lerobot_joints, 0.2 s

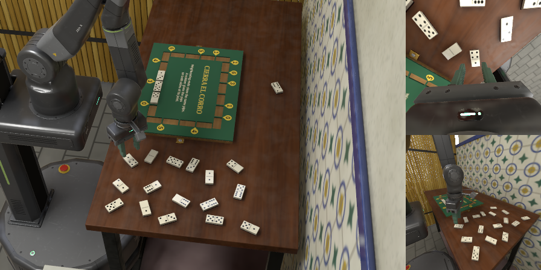R joints 10 44 127 3 9 32, 312 -109 55, 0 1 -100, -70 -71 0, 38. Torso joints 480. Base. Camera 658 -1175 1373, -8 66 -75, 99 13 1
{"j1.pos": 10.0, "j2.pos": 44.4, "j3.pos": 126.8, "j4.pos": 2.8, "j5.pos": 9.1, "j6.pos": 31.6, "grip.pos": 35, "t1.pos": 480.0, "forward.pos": 0.0, "left.pos": 0.0, "turn_left.pos": 0.0}

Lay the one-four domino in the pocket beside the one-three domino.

{"j1.pos": 11.4, "j2.pos": 49.1, "j3.pos": 125.9, "j4.pos": 2.4, "j5.pos": 5.2, "j6.pos": 29.5, "grip.pos": 35, "t1.pos": 480.0, "forward.pos": 0.0, "left.pos": 0.0, "turn_left.pos": 0.0}
